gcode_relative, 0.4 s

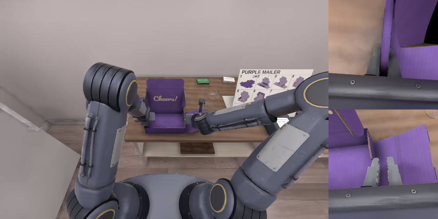R 466 -154 908, 67 3 -74, -1 -100 -5, 13. L 491 106 828, 38 0 -92, 0 -100 0, 9. Base. Head 0 52. Camera 46 -1 1511, 61 0 -79, 0 -100 0

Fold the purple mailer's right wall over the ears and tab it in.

T1 G91 G1 X3.0 Y-43.2 Z4.4 A3.1 B10.8 C0.9 S10.1
T2 G91 G1 X0.3 Y-0.2 Z-0.2 A0.0 B0.0 C0.0 S6.3
